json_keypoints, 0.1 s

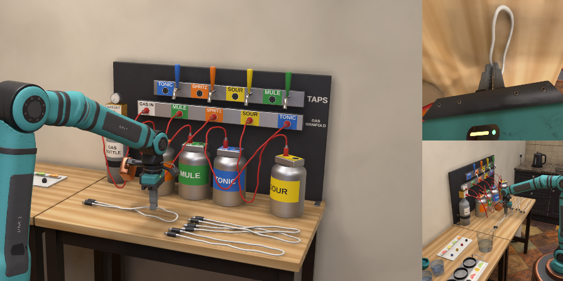R 567 -327 812, -1 -2 -100, -98 19 1, 5. Camera -1212 -557 1493, 97 2 -24, 3 -100 3
{"arm": {"points": [568.5, -324.7, 931.7, 579.2, -329.4, 811.7, 555.1, -324.7, 811.9]}}

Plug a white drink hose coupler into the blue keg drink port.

{"arm": {"points": [566.2, -331.7, 918.3, 576.2, -332.5, 798.3, 556.2, -328.6, 798.4]}}
